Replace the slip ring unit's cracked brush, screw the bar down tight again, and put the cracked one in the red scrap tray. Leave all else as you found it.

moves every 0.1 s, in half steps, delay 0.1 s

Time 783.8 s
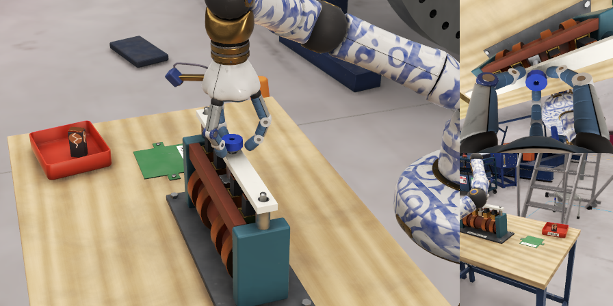C530 R500652526500600499557500582041t500471646i525514646m475514646e540625587

Rt500498500i502501500
hold
Rm499501501
Rt500499501i500501501
hold
Rt500501500i499500500m502499500
R500498500t500507500i495497500m505497500
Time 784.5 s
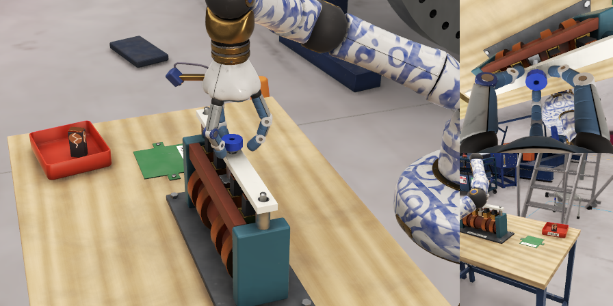C530 R500651526500600499557500582046t500469647i527516647m473516647e540625587

R500496500t500510500
Rt500505500i496497500m505497500
Rt500501500i495497500m505497500
Rt500503499i497498499m503498499
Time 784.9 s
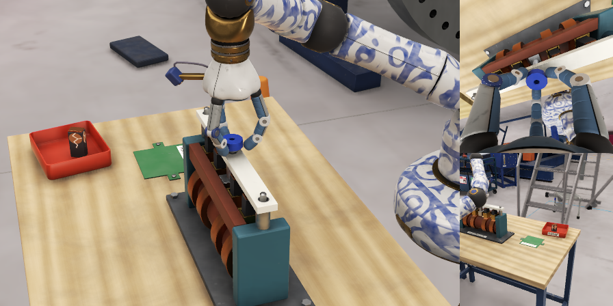C530 R500651526500600499557500582034t500475647i522513647m479513647e541625587

R499500502t500510496i490494495m509494495
Rt500517493i483490491m516491491
Rt500518492i480489489m519489489
Ri481489490
hold
R502498501500506500500i482488490
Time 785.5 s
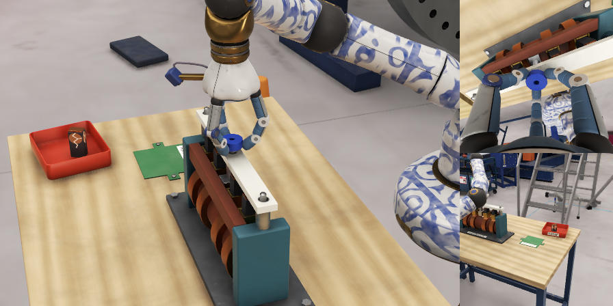C530 R500651526500600499557500582030t500477646i520512646m480512646e540625587

R500498500500542500500e515468506
R499498502500584500500e533432510
R499498502500608500500e543422506
R499498502500614500500
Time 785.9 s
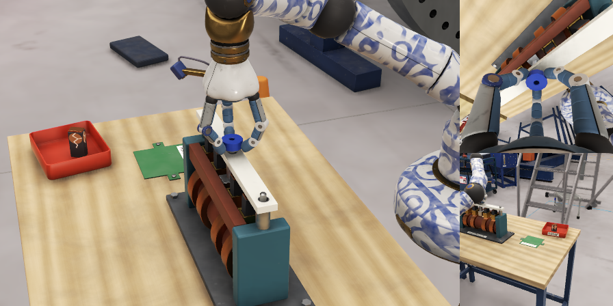C530 R500651526500600499584500554030t500477646i520511646m481512646e544618588

R499498502500616500500
R499498502500616500500i481490490m517487490
R501498503500616500500
R499498502500616500500
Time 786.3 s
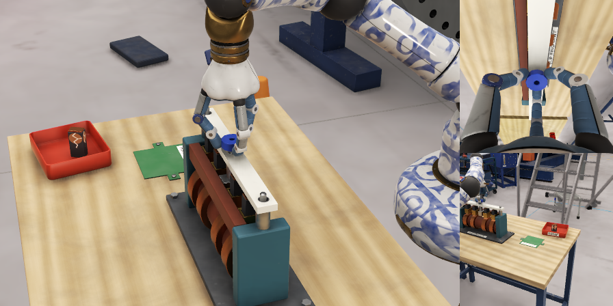C530 R500651526500600499596500473030t500477646i520512646m480512646e549610588

R500498500501614498500
R500498500501614498500
R500498500502614501500
R500498500502614501500i482487490
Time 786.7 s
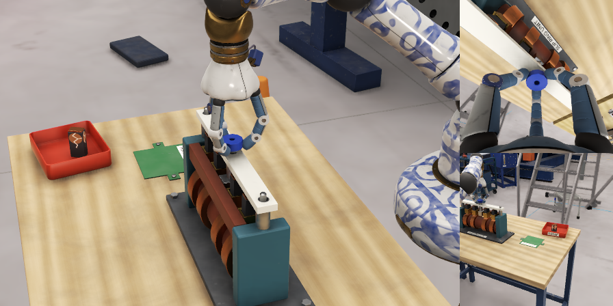C530 R500652526501600499545499411030t500478646i520513646m480512646e552605587

R499498502500614500500
R499498502500614500500
R500498500500616500500
R500498500500616500500
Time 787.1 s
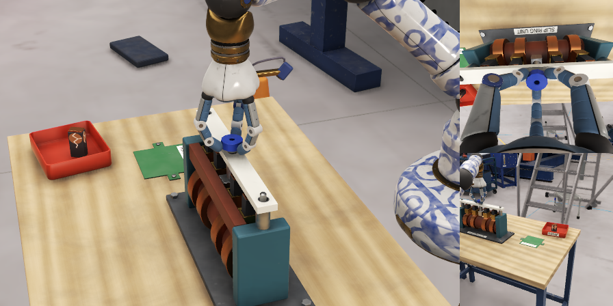C530 R500652526500600500454500411030t500477646i520512646m481512646e556600584

R500498500500614500500
R499498502500614500500
R499498502500616500500
R500498500500616500500
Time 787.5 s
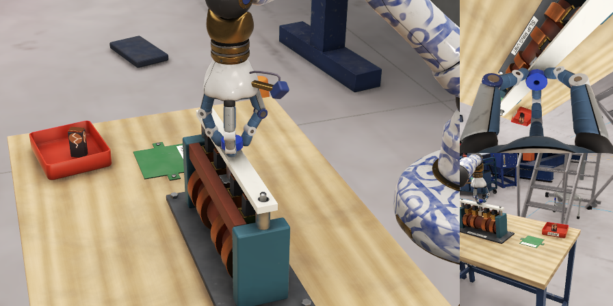C530 R500652526500600499407500464030t500477646i521511646m481512646e559597582

R500498500502614501500e508492491
R499496502502614501500e502498497
R499498502500614500500
R499498502500614500500e500500500
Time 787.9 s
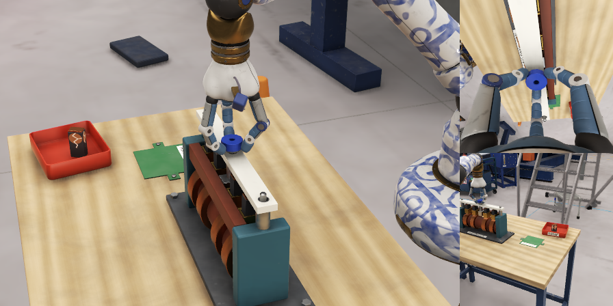C530 R500652526500600500411500546030t500477646i521511646m481512646e560595580

R499498502500614500500i481490490m516487491
R499498502500614500500e496502502
R500496500502616501500e496502502
R499498502502614501500t500514494i485492493m514490493
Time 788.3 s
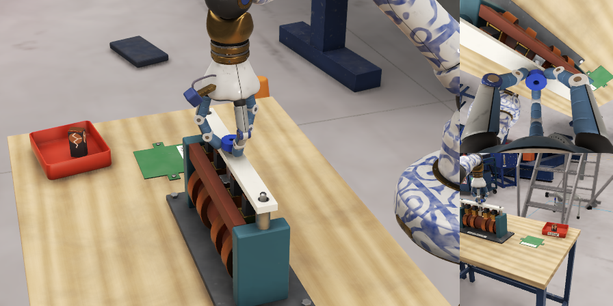C530 R500652526501600499474501597030t500476646i520511646m480511646e561595580

R500498500502614501500t500506498i495497498m506496498
R500496500500610500500t500499500i501500500m500501500
R499496502500574500500i502500500
R499498502500530500500t500498500i502500500m499501500
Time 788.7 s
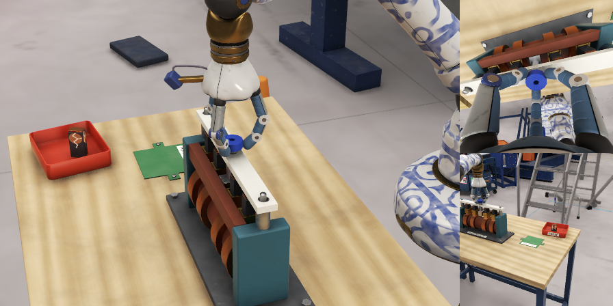C530 R500652526500600499550500586033t500475647i521512646m478512647e562594578

Rt500498500i502501500m499500499
Rt500495500i504502500m496501499
Ri504503500m495502499
Ri504502500m496502500
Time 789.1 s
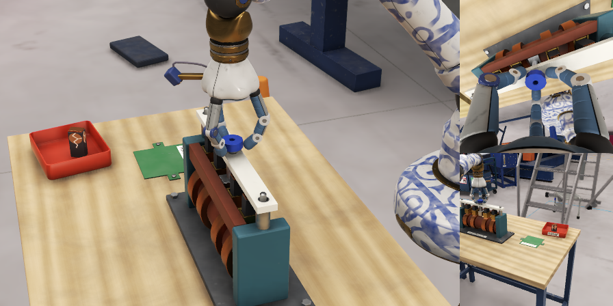C530 R500651526500600499555500583040t500471647i524513646m476514646e562593578

R502500501500492500500m498501501
R502500501500454500500m500501501
R500500500500412500500
R500500500500390500500
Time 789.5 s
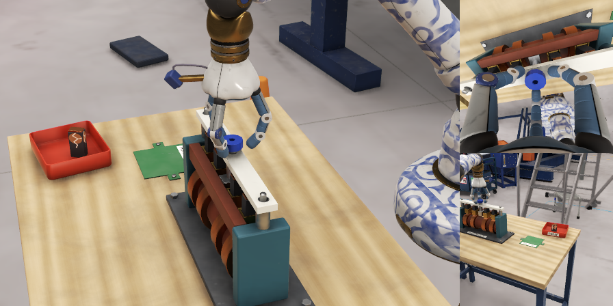C530 R500652527500600500536500593046t500469647i527515646m473516647e562594578

R500498500500386500500e489512512
R500498500498384499500
R501500498498384499500
R500502500500384500500
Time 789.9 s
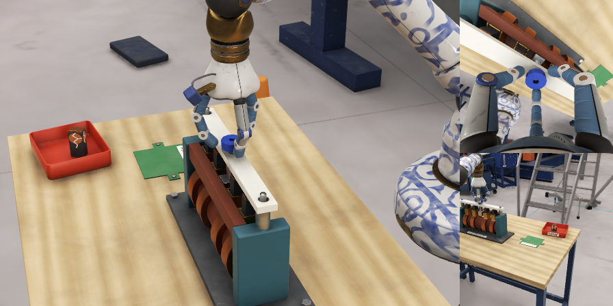C530 R500651526500600499446501584046t500469647i527515646m473516647e558598582

R500500500500386500500
R500498500500386500500
R500500500498386499500
R500500500498386499500
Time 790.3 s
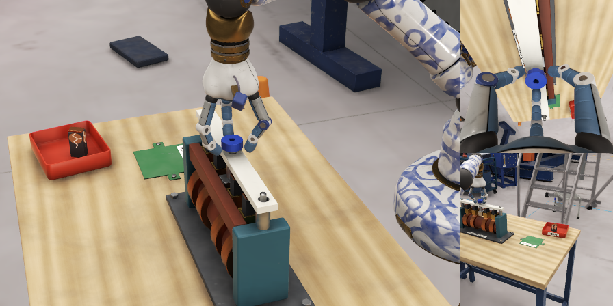C530 R500651527500600500404500526046t500469647i527515646m473516647e555601585

R500500500500386500500
R500500500500386500500
R500500500500384500500
R500500500500384500500
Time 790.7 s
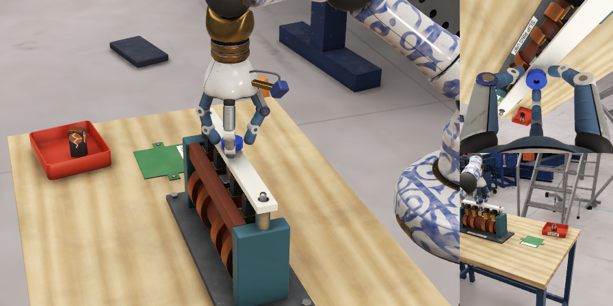C530 R500651526500600499416500446046t500469647i527515646m473516647e552605587

R500500500500386500500
R500500500500386500500
R500500500500386500500
R500500500500386500500e495510501
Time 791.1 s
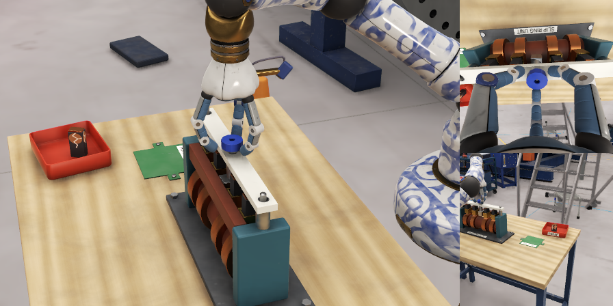C530 R500651527500600499484499401046t500469647i527515646m473516647e549610588

R501500498500386500500
R501500498500384500500e498502499
R500500500500384500500e500500500
R502498501500386500500e503496499
